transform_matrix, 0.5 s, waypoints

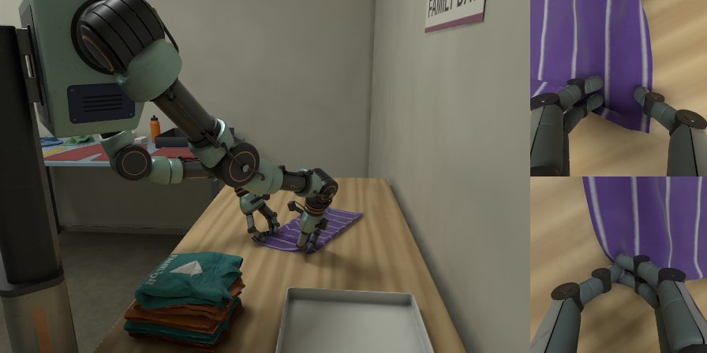R 583 -41 21, 8 38 -92, 92 33 22, 0, tips 0 -4 143, 12 5 145, -12 7 146. L 541 97 24, 26 -40 -88, -93 -34 -13, 35, tips 0 26 146, 12 -26 146, -12 -26 147. Base. Camera -111 -921 565, 52 81 -28, 84 -54 -3
right matrix: -0.389 0.918 0.082 0.583 0.865 0.333 0.376 -0.041 0.317 0.217 -0.923 0.021; gripper: 0.000; thumb: 0.000 -0.004 0.143; index: 0.012 0.005 0.145; middle: -0.012 0.007 0.146
left matrix: 0.249 -0.932 0.265 0.541 -0.851 -0.341 -0.400 0.097 0.463 -0.126 -0.878 0.024; gripper: 0.035; thumb: 0.000 0.026 0.146; index: 0.012 -0.026 0.146; middle: -0.012 -0.026 0.147
base: 0.000 0.000 0.000

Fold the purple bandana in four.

right matrix: -0.389 0.918 0.082 0.580 0.865 0.333 0.375 -0.041 0.317 0.217 -0.923 0.021; thumb: 0.000 0.003 0.141; index: 0.012 -0.001 0.143; middle: -0.012 -0.001 0.143
left matrix: 0.248 -0.932 0.265 0.538 -0.851 -0.341 -0.399 0.097 0.462 -0.127 -0.878 0.018; gripper: 0.010; thumb: 0.000 0.008 0.139; index: 0.012 -0.013 0.142; middle: -0.012 -0.012 0.143
base: -0.001 -0.001 0.000
